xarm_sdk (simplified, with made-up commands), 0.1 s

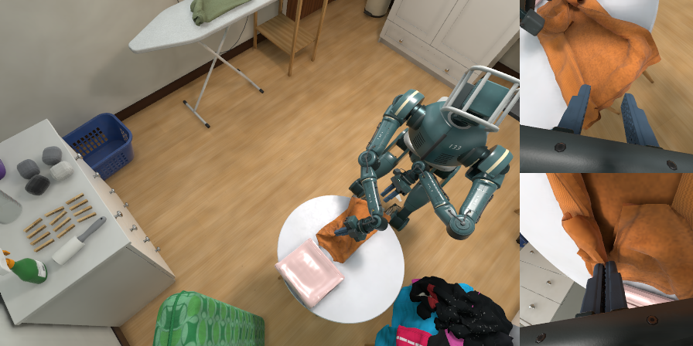R 639 -44 758, 45 -45 -77, 1 87 -50, 2. L 346 -3 798, 69 -13 -71, -64 -57 -52, 38. Base. Camera 1215 -14 2134, -34 -33 -88, -73 68 2
right.set_servo_cartesian([639.3, -44.1, 758.4, -147.1, 23.3, -166.1])
right.set_gripper_position(14)
left.set_servo_cartesian([345.6, -2.5, 797.5, -144.2, -28.2, -67.4])
left.set_gripper_position(296)
base.move(0.0, 0.0, 0.0)

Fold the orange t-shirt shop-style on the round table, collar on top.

right.set_servo_cartesian([635.7, -38.6, 751.4, -147.0, 23.3, -166.1])
right.set_gripper_position(0)
left.set_servo_cartesian([345.7, -2.5, 797.5, -144.1, -28.2, -67.4])
base.move(-0.2, 0.0, 0.0)
